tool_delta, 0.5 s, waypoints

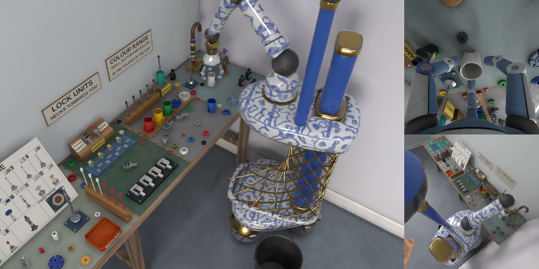R 47 1316 1703, 0 100 0, 16 0 -99, 53, tips 0 -35 147, 30 18 146, -30 17 146. Base. Camera 1376, 0 72 69, 100 0 0

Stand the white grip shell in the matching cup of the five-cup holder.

R500500499500500500485t500509500i493496500m507496500 B500500500
